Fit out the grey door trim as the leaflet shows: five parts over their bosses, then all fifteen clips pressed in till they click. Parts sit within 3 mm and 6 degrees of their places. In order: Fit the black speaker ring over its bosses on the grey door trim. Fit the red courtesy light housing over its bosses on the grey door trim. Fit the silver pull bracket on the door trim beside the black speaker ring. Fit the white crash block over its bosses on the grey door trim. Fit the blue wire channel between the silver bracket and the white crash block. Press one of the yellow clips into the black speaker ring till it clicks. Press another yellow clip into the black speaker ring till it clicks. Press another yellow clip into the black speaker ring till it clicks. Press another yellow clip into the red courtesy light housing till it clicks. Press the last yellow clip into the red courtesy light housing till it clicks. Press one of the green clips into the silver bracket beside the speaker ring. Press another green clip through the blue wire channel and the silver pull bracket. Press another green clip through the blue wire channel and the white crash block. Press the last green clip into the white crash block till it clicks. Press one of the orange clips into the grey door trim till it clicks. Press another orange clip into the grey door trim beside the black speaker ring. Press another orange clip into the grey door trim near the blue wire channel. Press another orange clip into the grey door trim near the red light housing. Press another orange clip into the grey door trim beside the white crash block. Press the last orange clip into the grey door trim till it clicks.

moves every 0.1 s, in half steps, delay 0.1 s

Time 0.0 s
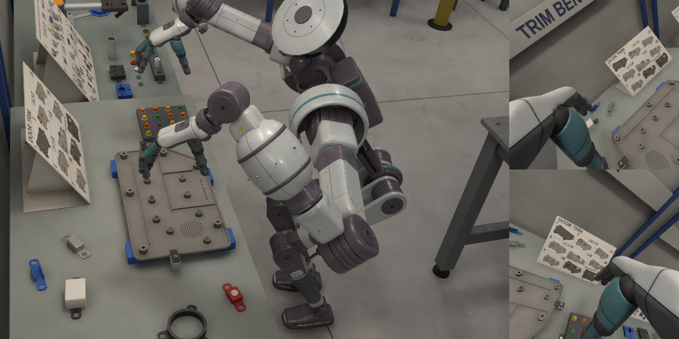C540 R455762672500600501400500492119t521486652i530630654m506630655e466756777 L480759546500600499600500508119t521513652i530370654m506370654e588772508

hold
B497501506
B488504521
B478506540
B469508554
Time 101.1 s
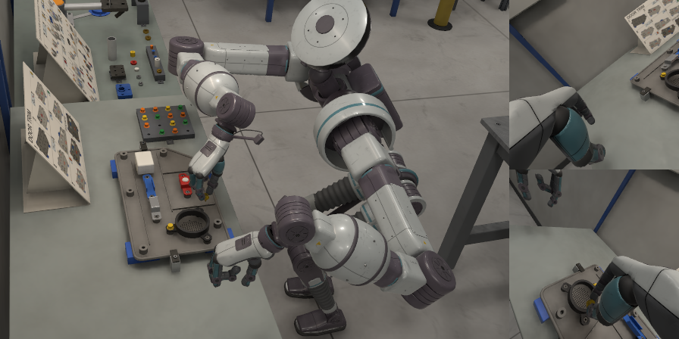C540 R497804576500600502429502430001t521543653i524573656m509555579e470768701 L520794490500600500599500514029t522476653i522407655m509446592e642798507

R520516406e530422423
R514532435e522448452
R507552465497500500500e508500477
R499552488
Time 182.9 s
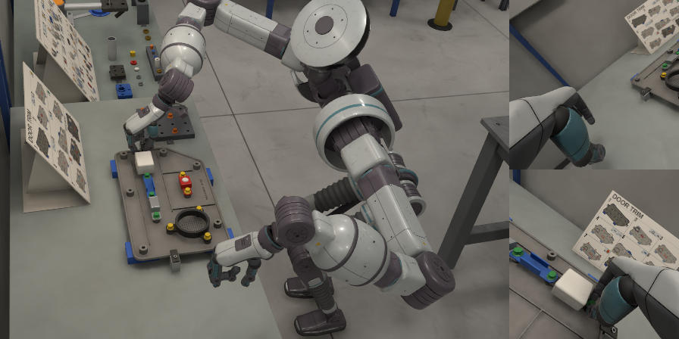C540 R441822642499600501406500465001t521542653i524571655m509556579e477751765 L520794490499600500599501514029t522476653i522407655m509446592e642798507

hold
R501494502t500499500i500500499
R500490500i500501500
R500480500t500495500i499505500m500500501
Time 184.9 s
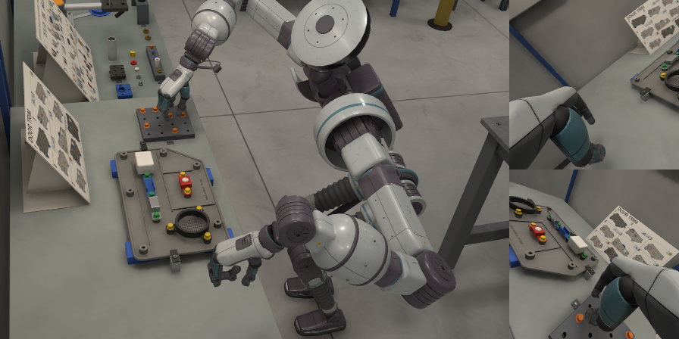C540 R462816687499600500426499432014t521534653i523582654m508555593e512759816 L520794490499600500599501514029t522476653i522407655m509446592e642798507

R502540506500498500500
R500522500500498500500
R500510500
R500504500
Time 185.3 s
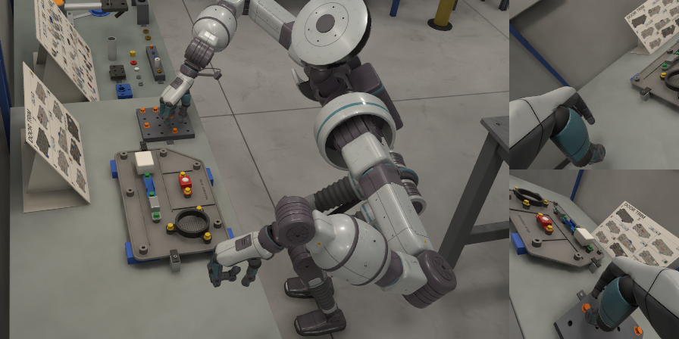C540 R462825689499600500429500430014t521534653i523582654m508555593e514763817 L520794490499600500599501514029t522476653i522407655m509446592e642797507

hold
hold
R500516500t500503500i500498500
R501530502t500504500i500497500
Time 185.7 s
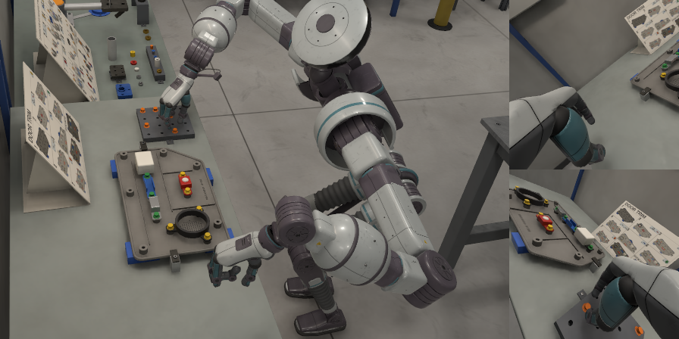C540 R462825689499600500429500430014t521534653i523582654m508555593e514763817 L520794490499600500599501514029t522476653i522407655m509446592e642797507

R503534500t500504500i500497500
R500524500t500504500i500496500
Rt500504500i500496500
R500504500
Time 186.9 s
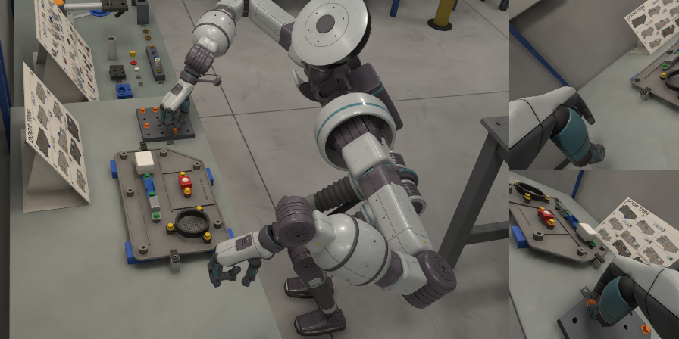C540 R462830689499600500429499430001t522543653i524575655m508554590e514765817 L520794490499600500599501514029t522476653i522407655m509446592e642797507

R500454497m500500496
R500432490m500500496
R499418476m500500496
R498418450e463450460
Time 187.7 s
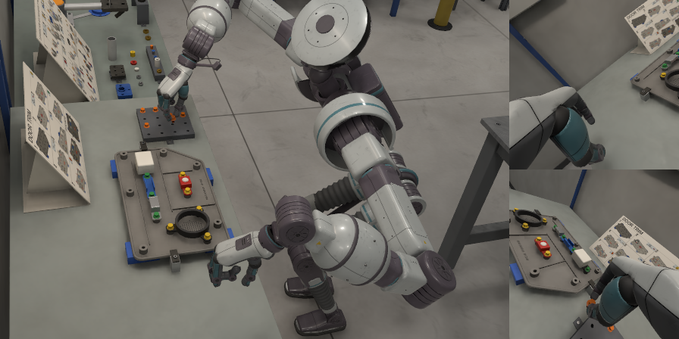C540 R462805669500600501429501430001t522543653i524574655m509554581e499749801 L520794490500600500599500514029t522476653i522407655m509446592e642798507

R498492385m500501498e429470396
R498500385e433478393
R496502386e440482388
R495502385e445486389
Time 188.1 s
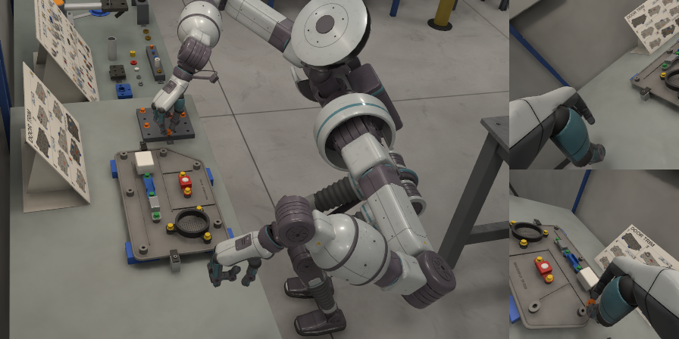C540 R461804648500600501429501430001t522543653i524574655m509555579e488745784 L520794490500600500599500514029t522476653i522407655m509446592e642797507

R498502385e453486388
R498502385e459490386
R498502385e465490389
R496504384e470496388
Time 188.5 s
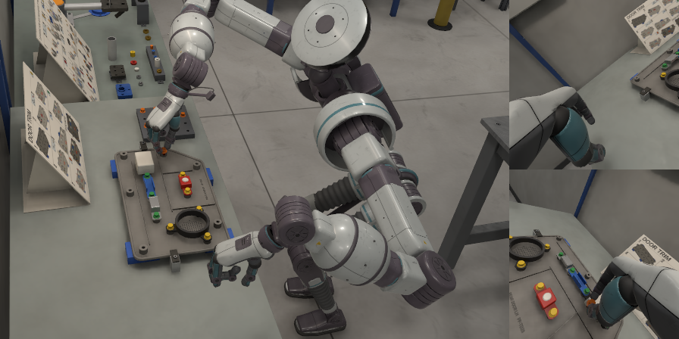C540 R460804625500600501429501430001t522543653i524574655m509555579e478741761 L520794490500600500599500514029t522476653i522407655m509446592e642797507

R495504385e476498386
R496504386e482500384
R496502386e487502388
R498502385e492504392
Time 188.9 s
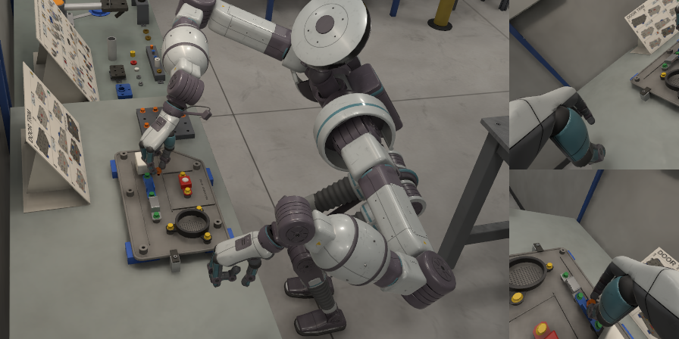C540 R459805601500600502429501430001t522543653i524574655m509555579e473740737 L520794490500600500599500514029t522476653i522407655m509446592e642798507

R496502386e497508388
R496504386e503508386
R495502385e509508387
R495502385e513510393
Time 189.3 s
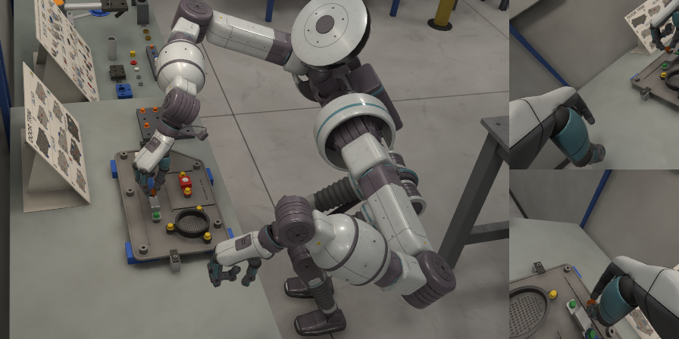C540 R459805577500600502429501430001t522543653i524574655m509555579e472741713 L520794490500600500599500514029t522476653i522407655m509446592e642797507

R495502385e516520394
R495504389e513550393
R496510396
R496526416
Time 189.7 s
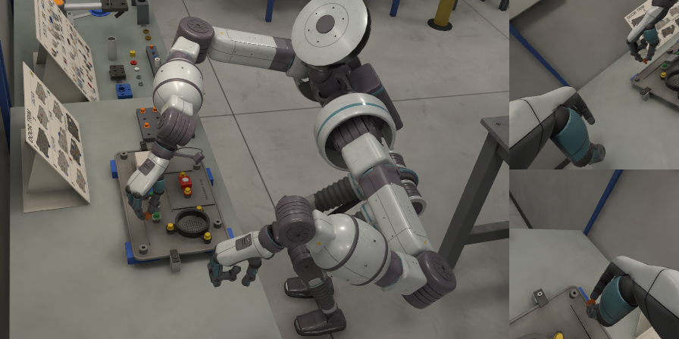C540 R458806554500600502429501430001t522543653i524574655m509555579e476746690 L520794490499600500599501514029t522476653i522407655m509446592e642797507

R495536439e513544443
R496540468e501558474
R496538491e495548494
R496524501e495526504
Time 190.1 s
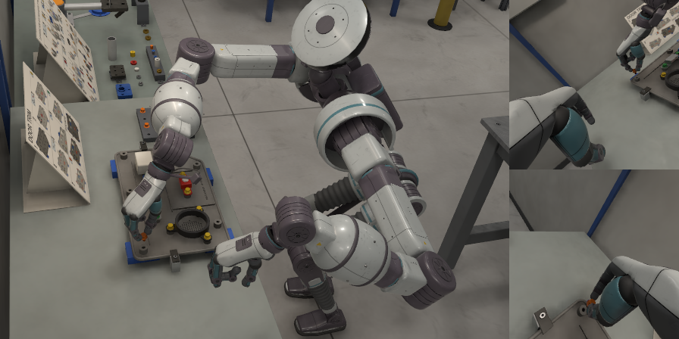C540 R458813543500600501429501430001t522543653i524574655m509555579e478757676 L520794490499600500599501514029t522476653i522407655m509446592e642798507

R498512501
hold
hold
hold
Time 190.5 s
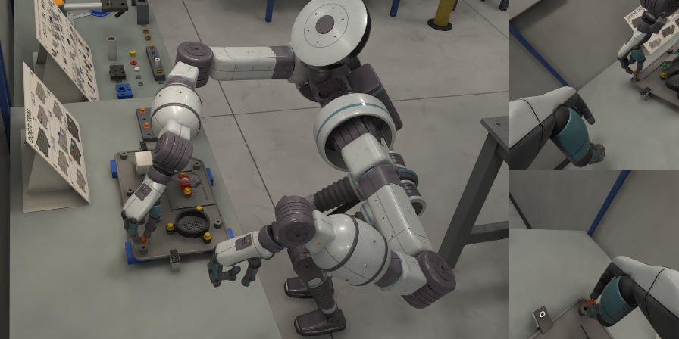C540 R457815543499600501429500430001t522543653i524574655m509555579e478760677 L520794490499600500599501514029t522476653i522407655m509446592e642798507

hold
R501508504
R504516505498500501500
R502518503
R500514500
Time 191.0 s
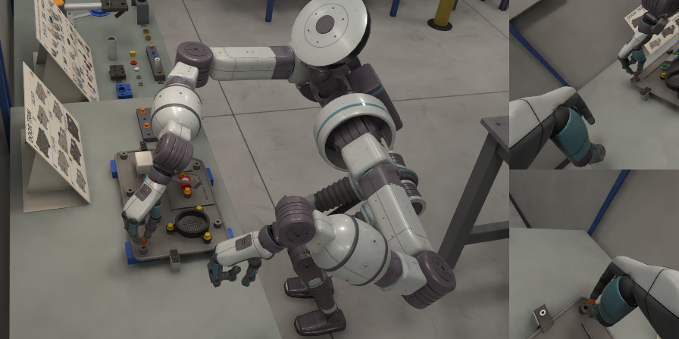C540 R458817543499600500429500430001t522543653i524574655m509555579e477761677 L520794490499600500599501514029t522476653i522407655m509446592e642798507

R498514501
R500516500
R500518500
R500518500
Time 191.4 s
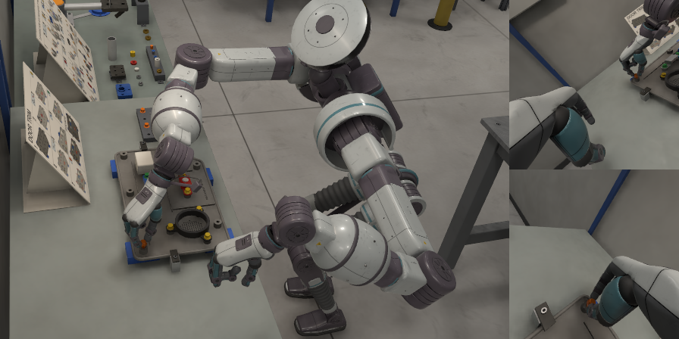C540 R458820543499600500429499430001t522543653i524574655m509555579e477764678 L520794490499600500599501514029t522476653i522407655m509446592e642798507

R500510500
hold
hold
R500506500t501512497i502488496m500500501
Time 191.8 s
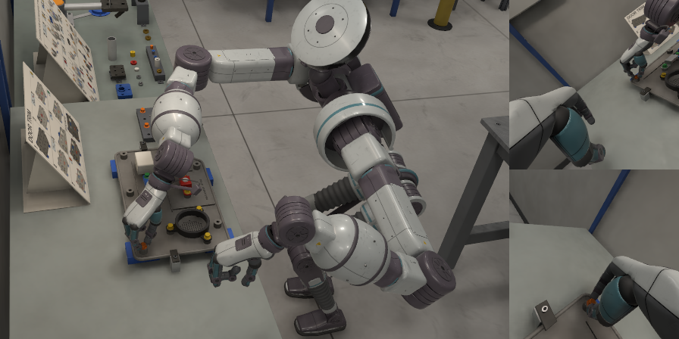C540 R457822543499600500429499430001t522543653i524574655m509555579e477764678 L520794490499600500599501514029t522476653i522407655m509446592e642798507

R500510500t502519494i504480493m500500502
R500520500t502522492i504478491m500500501e499522498
R500530500e497544500
R500530500m500500499e497540500
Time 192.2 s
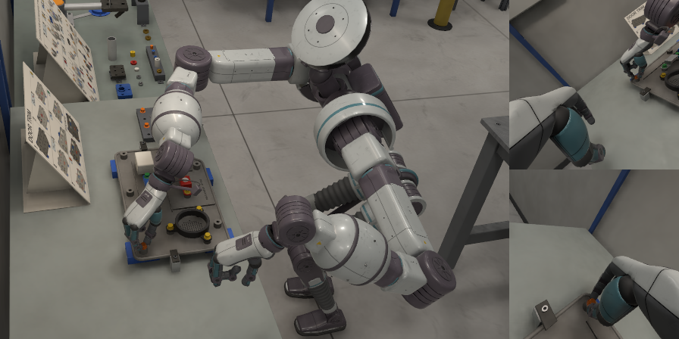C540 R457823543498600500429499430000t521544653i525573655m509555580e477766678 L521793490499600500599501514029t522476653i522407655m509446592e642797507

R500524500
R500508500t504521493
R500496500
R500488500
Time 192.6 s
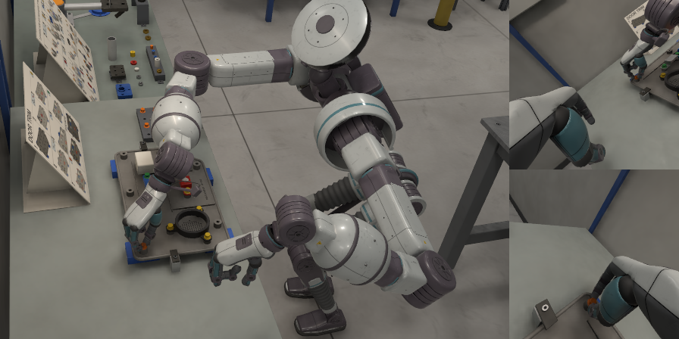C540 R457824543498600500429499430000t519545652i524573654m509555579e476769678 L521794490499600500599501514029t522476653i522407655m509446592e642798507

R502484499
Rt504520493i503482493m500501499
Rt504522492i503479492
R501486502
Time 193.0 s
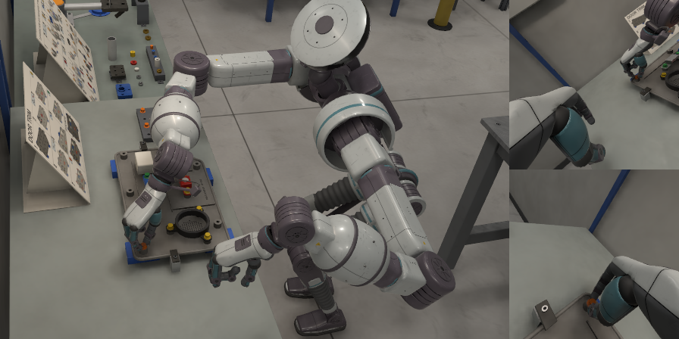C540 R457823543499600500429499430000t519544653i524573654m509556578e476769678 L520794490499600500599501514029t522476653i522407655m509446592e642798507

hold
Rt503517494i503484494
R503490500t501506498i501495498
R503492500t500499500i500501500
hold
R500496500t501499500
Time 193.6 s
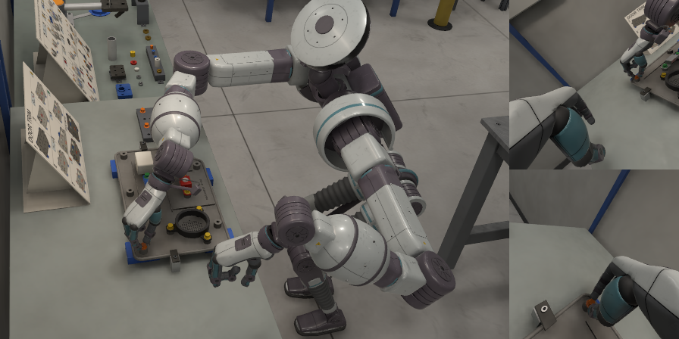C540 R457822543498600500429499430001t519544653i524574654m509556578e476769678 L520794490499600500599501514029t522476653i522407655m509446592e642798507

R500498500t501498500i500501500
R500492500t500496500i499503500
R501482502t501492500i499507500m500498503
R501470502m500500505
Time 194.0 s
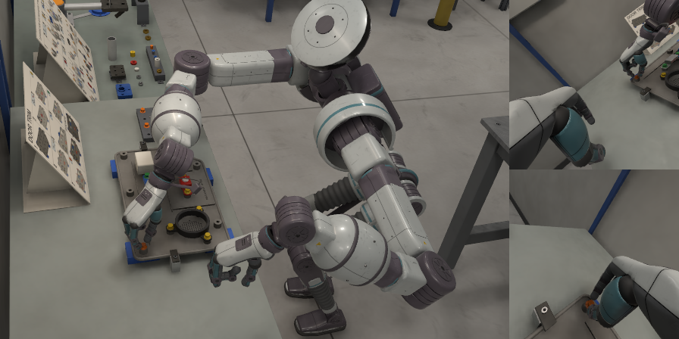C540 R457821543499600500429499430004t519541653i524575654m509556578e476768678 L520794490499600500599501514029t522476653i522407655m509446592e642798507

R500454503m500499506e502468503
R497442512t501498500m500497507
R492444543m500498506
R488460578502498499500t501499501m499499505
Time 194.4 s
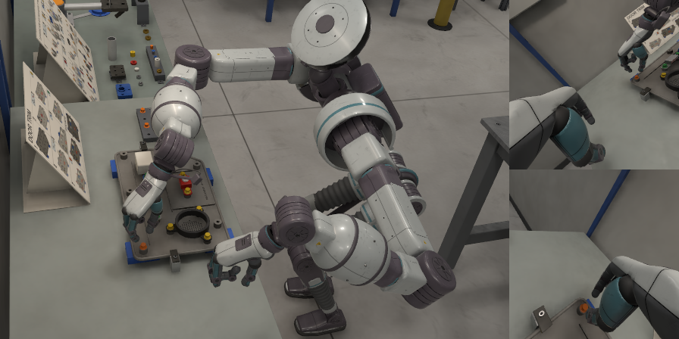C540 R457812544498600500429499430013t520535653i523581654m509554585e477763679 L520794490499600500599501514029t522476653i522407655m509446592e642797507

R483476602500496500500e469490600
R483490612i500501500m500500503e470496611
R482500615502496499500m500501502e475500615
R484500613m500501502e482502610
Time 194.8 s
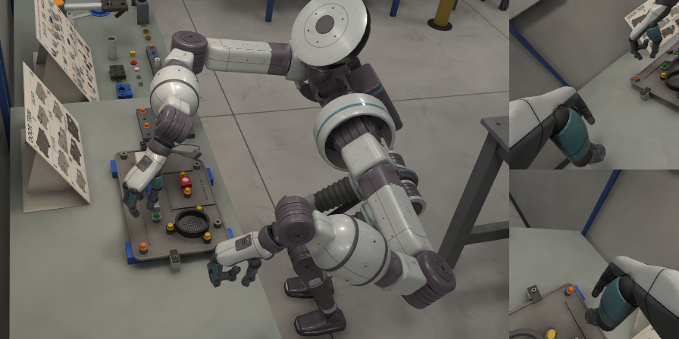C540 R454806566498600500430498429013t521534653i523582654m509553591e470761703 L520794490499600500599501514029t522476653i522407655m509446592e642798507

R484500613500496497500m500501502e487502611
R484500613500496497500
R482500615502496499500
R484502613e503506609
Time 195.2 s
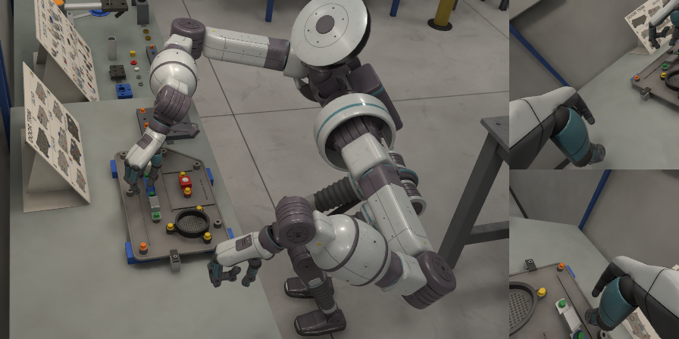C540 R452806586498600499432498427014t521534654i523583654m509554593e468761721 L520794490499600500599501514029t522476653i522407655m509446592e642798507

R484502613502496499500e509506610
R484502613e515506611
R484502613502496496500e519510610
R483500612e524510607
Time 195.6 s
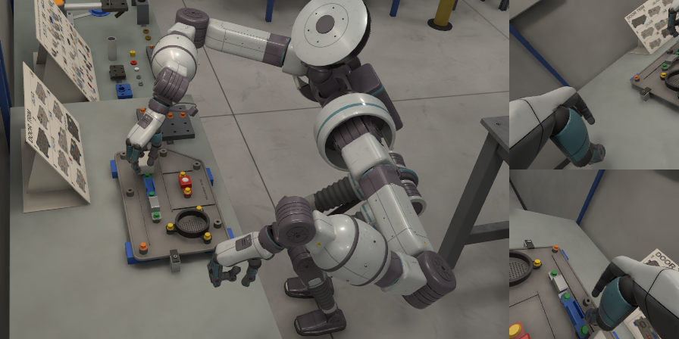C540 R448806612498600500434498425014t521534654i523583654m509554593e471763749 L520794490499600500599501514029t522476653i522407655m509446592e642798507

R481502613502496499500e529512607
R481502613e535506606
R484502613502496499500
R484500613
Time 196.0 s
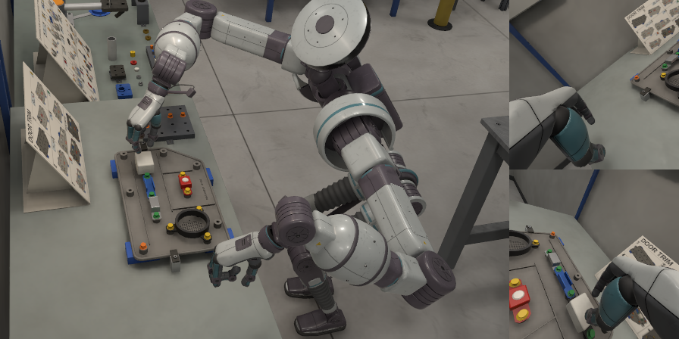C540 R445806632498600500435499424014t521534654i523583654m509554593e476765766 L520794490499600500599501514029t522476653i522407655m509446592e642798507

R484500613e547512594
R483500612502498499500e553506595
R485500611502496499500e555506589
R485502611502496499500e558512586
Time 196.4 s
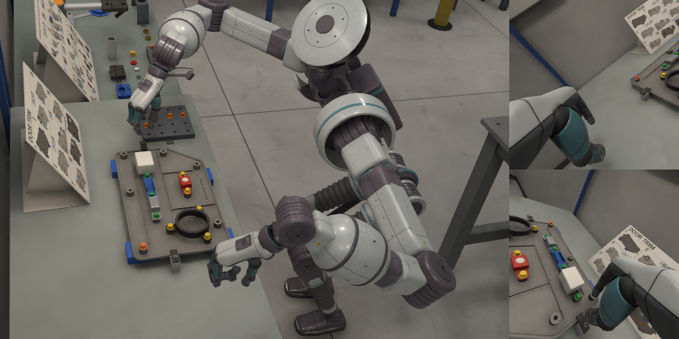C540 R442806658498600500437499422014t521534654i523583654m509554593e488768791 L520794490499600500599501514029t522476653i522407655m509446592e642798507

R485508611500496497500e560512578
R483520609e561514572
R483534599502498499500
R487550587502496499500
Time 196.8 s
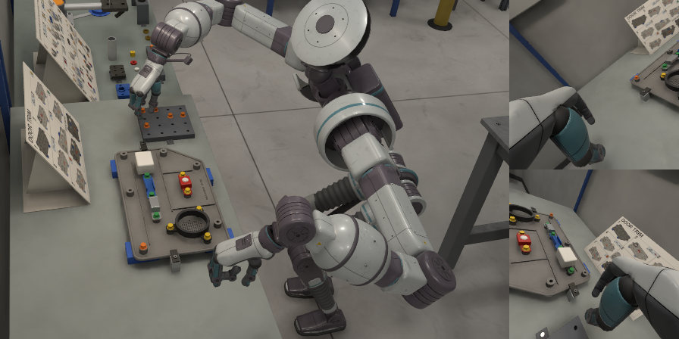C540 R439808678499600500439499421014t521534654i523583654m509554593e498770803 L520794490499600500599501514029t522476653i522407655m509446592e642798507

R490558564
R494560542500498500500
R497554520
R499542506
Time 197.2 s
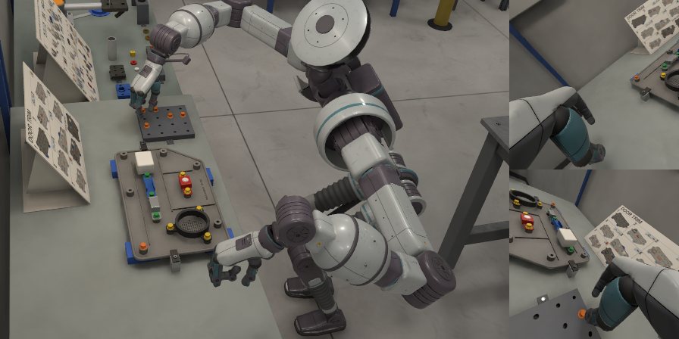C540 R437820693499600500441500420014t521534654i523583654m509554593e508777813 L520794490499600500599501514029t522476653i522407655m509446592e642798507

R500524500e501500502
R500512500
R500504500
hold
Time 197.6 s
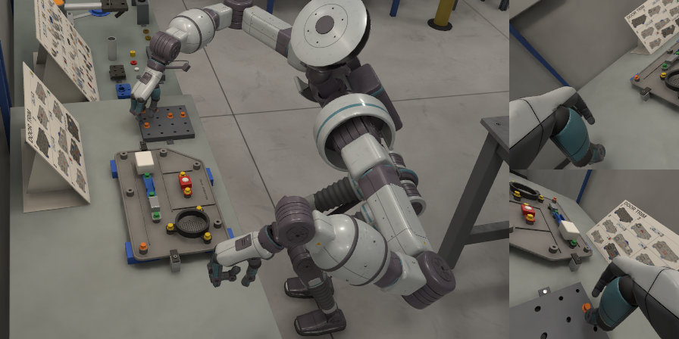C540 R437825693499600500441500420014t521534654i523583654m509554593e508777813 L520794490499600500599501514029t522476653i522407655m509446592e642798507

hold
hold
R502514499t500505500i500498501
R503528500t500506500i500497501
R501532502t500506500i500495500
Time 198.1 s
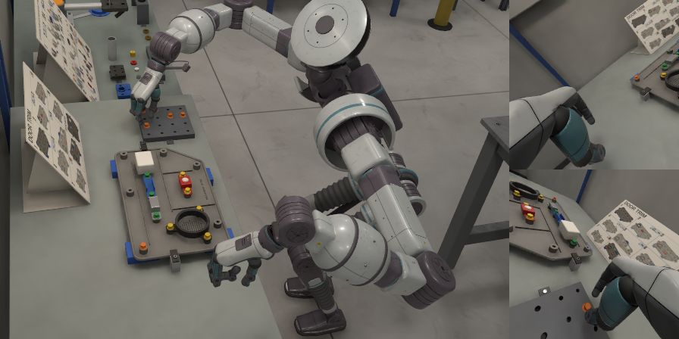C540 R437826693499600500441500420013t521535654i523582655m509554593e508777813 L520794490499600500599501514029t522476653i522407655m509446592e642798507

R500522500t500505500i501493500
R500512500t500505500i501493500
Rt500505500i501494500
Rt500501500i501493500
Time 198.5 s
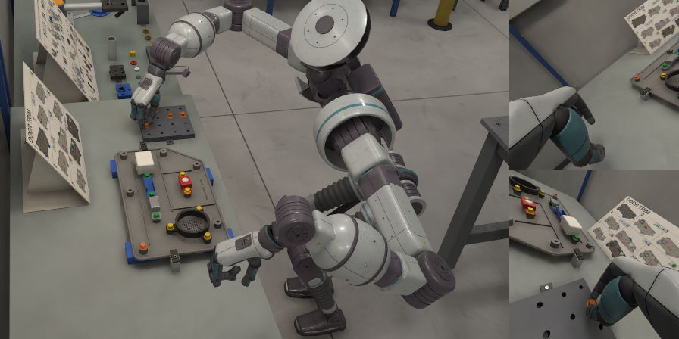C540 R437830693499600500441499420002t521542654i524575656m509554593e508779813 L520794490499600500599501514029t522476653i522407655m509446592e642798507

Rt500503499i501495499
Rt500507497i501492497m500500497
R500504500502500499500t501509497i501492497m500499496
Rm500499496
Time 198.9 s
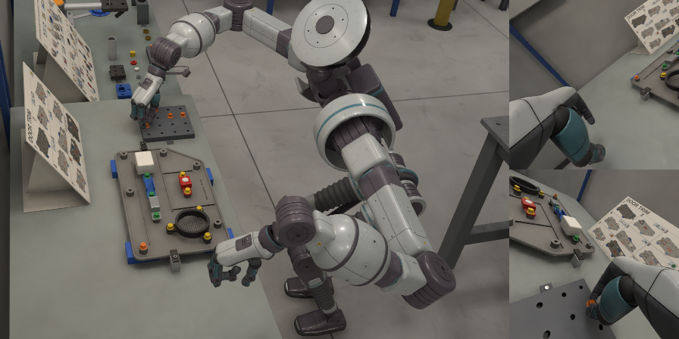C540 R437830693499600500441499420001t521543654i524573656m509554592e508779813 L520794490499600500599501514029t522476653i522407655m509446592e642798507

Rt501509498i501491497m500500496
R501500502t501508498m500500496
R501492502m500500496
R500474500m500500496
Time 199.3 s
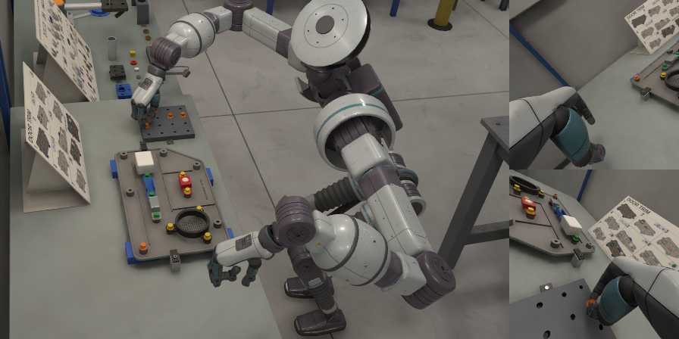C540 R437830693499600500440500420000t521543653i524573655m509554586e508779813 L520794490499600500599501514029t522476653i522407655m509446592e642798507

R500456497
R504436492m500500496
R511422482500498500500e488468487
R523416461500496500500e479464481
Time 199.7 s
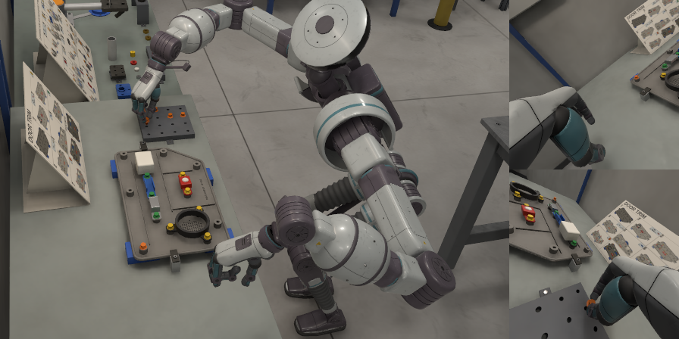C540 R437822692499600500440500420000t521543653i524573655m509554582e507777813 L520794490499600500599501514029t522476653i522407655m509446592e642798507

R535422440500496500500i501492498m500501498e467466469
R546444421502494499500e457472455
R549454412e454474452
R554476408500496500500m500501499e451480444
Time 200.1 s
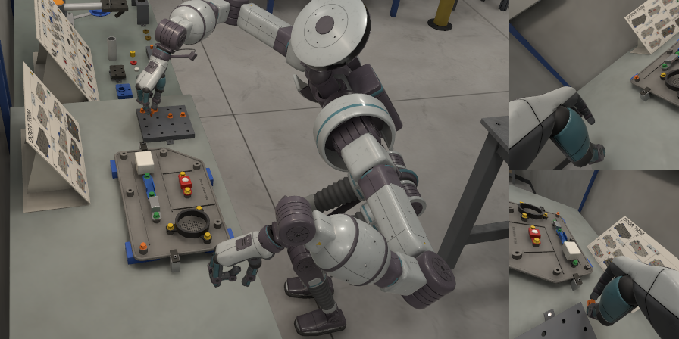C540 R444807681499600500443500418000t521543653i524573655m509555579e501770807 L520794490499600500599501514029t522476653i522407655m509446592e642797507

R557492406500496500500e449488438
R558494403500494500500e450486435
R558500403499494498500e449490428
R556500404e452486428
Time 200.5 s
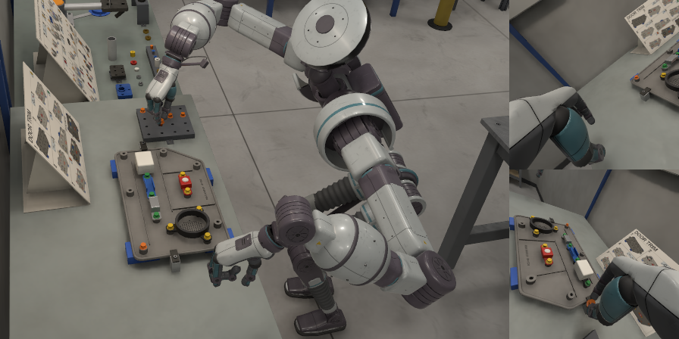C540 R455803662499600501446500416001t521543653i524573655m509556579e491766794 L520794490499600500599501514029t522476653i522407655m509446592e642797507

R556500404498496501500e453488423
R558500403498494501500e454486414
R558500403500494500500e455486409
R556498404500496500500e458486406
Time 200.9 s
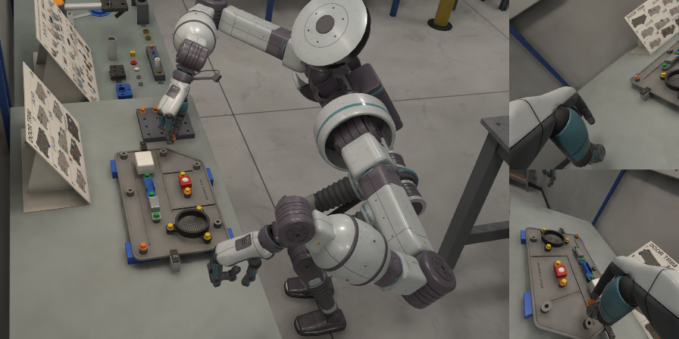C540 R468804639499600501449500414001t521543653i524573655m509556579e479763773 L520794490499600500599500514029t522476653i522407655m509446592e642797507

R558500403500496500500e462488404
R558500403498496501500e467488400
R558500403497494500500e473484396
R557500406e477488395
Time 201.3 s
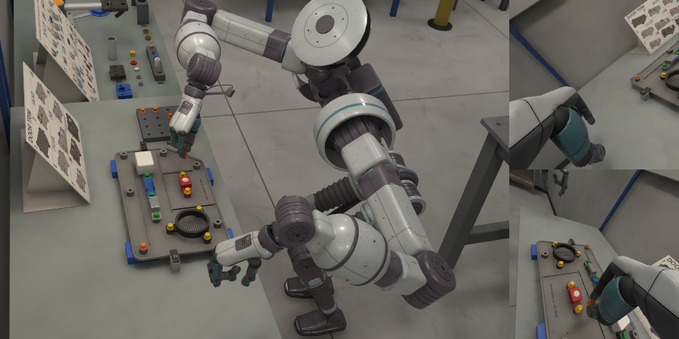C540 R479803622499600501451501413001t521543653i524573655m509556579e473760758 L520794490499600500599501514029t522476653i522407655m509446592e642797507

R557500406500496500500e481490393
R557500406500494500500e487488388
R558500403
R558498403498496501500
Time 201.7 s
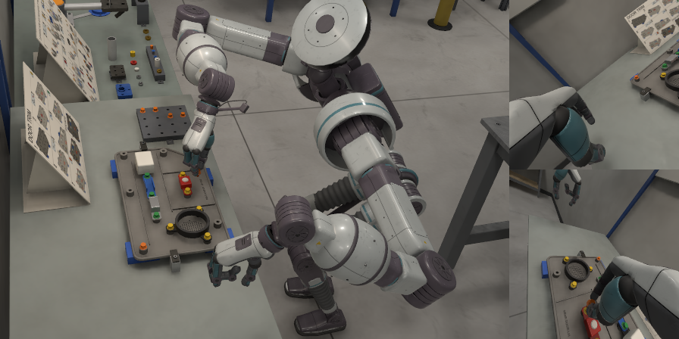C540 R490804602499600502454501411001t521543653i524573655m509556579e469758735 L520794490500600500599500514029t522476653i522407655m509446592e642797507

R559500405498496501500e501494393
R554506408498494501500e506496396
R550514416e508500407
R536534441497496500500e505518436
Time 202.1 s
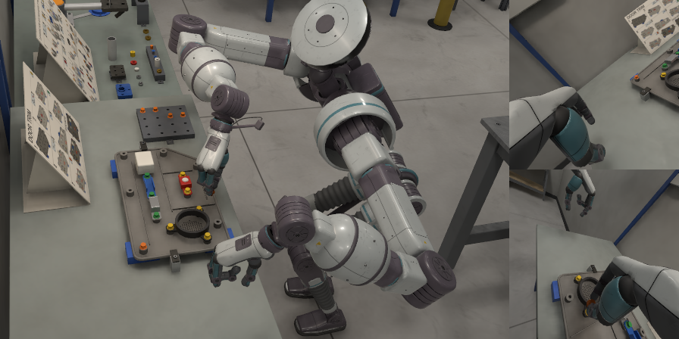C540 R502804582499600502457501410001t521543653i524573655m509556579e469756712 L520794490499600500599500514029t522476653i522407655m509446592e642797507

R521550467e501530467
R506556491e497534490
R500542500e497524500
R498526501
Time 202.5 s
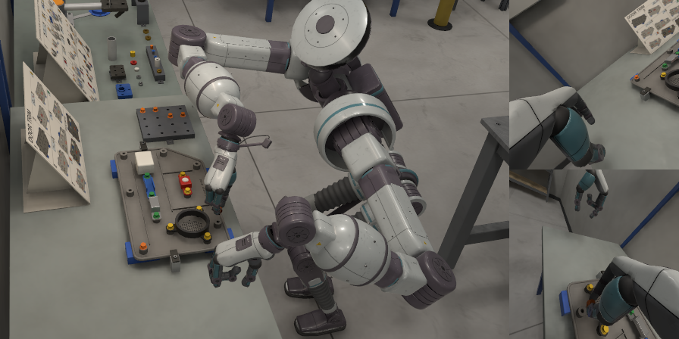C540 R507813574499600501458501409001t521543653i524573655m509556579e470760703 L520794490499600500599501514029t522476653i522407655m509446592e642798507

R500512500
hold
hold
hold
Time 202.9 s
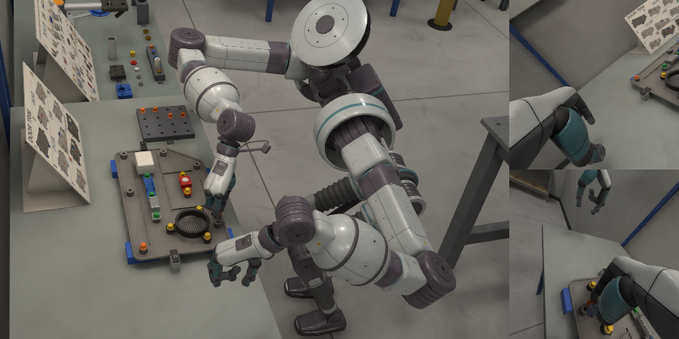C540 R507816574499600501458500409001t521543653i524573655m509556579e470762703 L520794490499600500599501514029t522476653i522407655m509446592e642798507

R501506502
R502512503
R502516503
R501514502
R500516500t502508498
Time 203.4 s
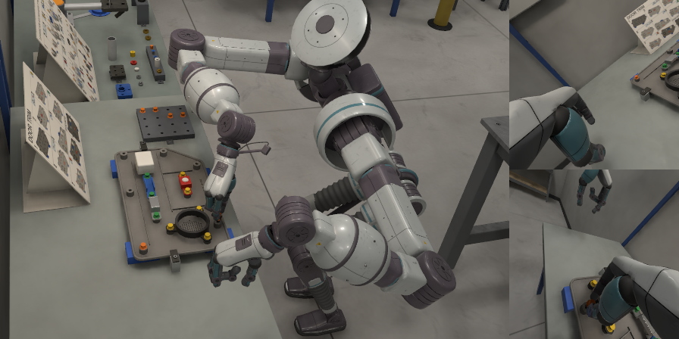C540 R507818574499600500458500409001t521543653i524573655m509556579e469764703 L520794490499600500599501514029t522476653i522407655m509446592e642798507

R500518500501500502500
R500518500
R502514499
R502508499
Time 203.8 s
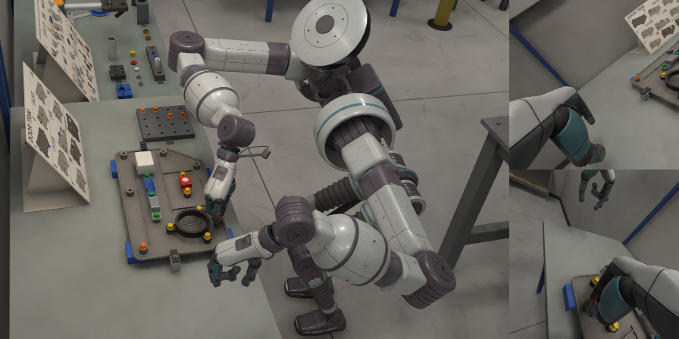C540 R507822574499600501458500409001t522543653i524573655m509556579e469766703 L520794490499600500599501514029t522476653i522407655m509446592e642798507

hold
hold
R500506500t502511497i502489497m500500501
R500512500t503518495i503482494m500500502
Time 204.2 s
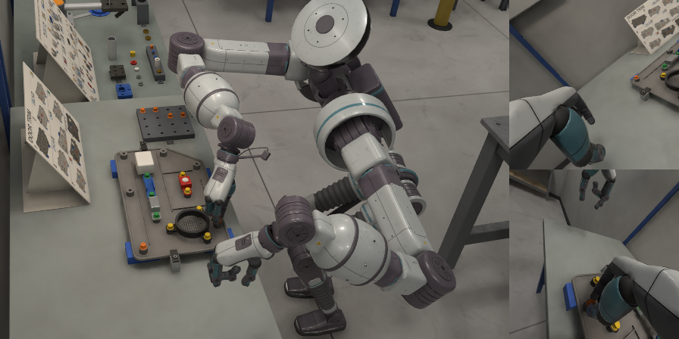C540 R507823574498600501458500409001t522543653i524573655m509556579e469766702 L520794490499600500599501514029t522476653i522407655m509446592e642798507

R501522502t503524491i504476490m500500501
R503530500i504476490
R500530500t504524491m500500499
R500522500t503523492i504476491
